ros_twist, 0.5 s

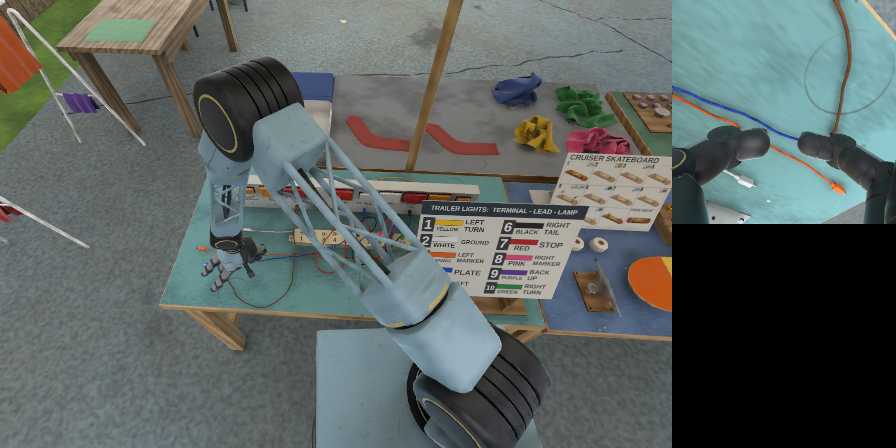R 502 498 928, 13 7 -99, -50 87 0, 23, tips 0 -24 158, 30 119 162, 0 22 160, -30 125 157. Base. Head -2 57. Camera 10 202 1910, 55 -2 -83, -3 -100 0

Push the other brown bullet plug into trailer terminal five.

twist: {linear: {x: -0.008, y: 0.047, z: 0.001}, angular: {x: 0.05, y: -0.10, z: 0.05}}
gripper: {position: 0.023}
thumb: {thumb_x: 0.000, thumb_y: 0.000, thumb_z: 0.000}
index: {index_x: 0.000, index_y: 0.000, index_z: 0.000}
middle: {middle_x: 0.000, middle_y: 0.000, middle_z: 0.000}
ring: {ring_x: 0.000, ring_y: 0.000, ring_z: 0.000}
cmd_vel: {linear: {x: 0.000, y: 0.000}, angular: {z: 0.000}}
head: {pan: 0.00, tilt: 0.00}
